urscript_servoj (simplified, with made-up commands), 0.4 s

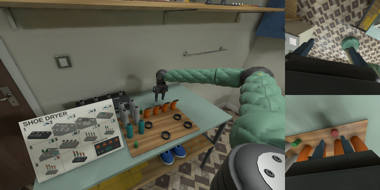R joints 90 76 -103 94 -91 76 -152, 715 -641 96, 0 0 -100, -18 -98 0, 50. L joints 19 116 -7 102 118 -97 8, 527 691 541, 0 0 -100, 0 -100 0, 110. Torso joints 685. Base. Head -35 33. Camera 130 -52 665, 68 -49 -54, -58 -81 0
right: servoj([1.5638, 1.3252, -1.7999, 1.6415, -1.5881, 1.3273, -2.6442])
right: rq_move(139)
left: servoj([0.3363, 2.0307, -0.1207, 1.7869, 2.0520, -1.6989, 0.1421])
left: rq_move(0)
set_torso([0.685])
set_base([0.000, 0.000, 0.0000])
set_head([-0.6188, 0.5696])

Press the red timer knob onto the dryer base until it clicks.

right: servoj([1.5350, 1.3270, -1.8058, 1.6301, -1.5976, 1.2968, -2.6631])
left: servoj([0.3373, 2.0309, -0.1213, 1.7873, 2.0518, -1.6990, 0.1422])
set_base([0.000, 0.000, -0.0007])
set_head([-0.6177, 0.5697])
